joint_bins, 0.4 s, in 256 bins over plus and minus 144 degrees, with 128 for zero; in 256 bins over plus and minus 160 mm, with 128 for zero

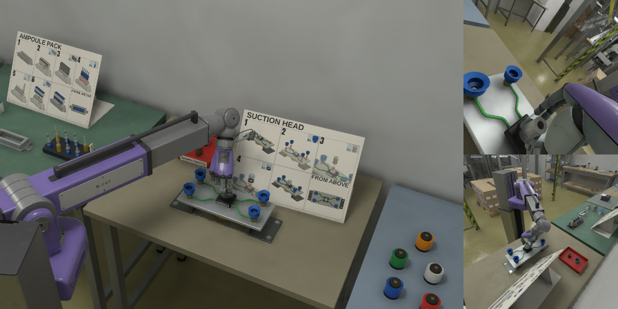R joints 46 89 194 -28 -114 129, 402 -503 126, 0 0 -100, -100 2 0, 38, tips 15 20 122, 24 72 123, 7 73 123, -8 28 65, -17 31 57. Torso joints 694. Camera -945 -579 1392, 77 4 -64, 7 -100 3

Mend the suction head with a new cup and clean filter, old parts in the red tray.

128 128 128 128 128 128 134 126 113 131 129 139 129 128 140 130 128 128 129 128 128 128 128
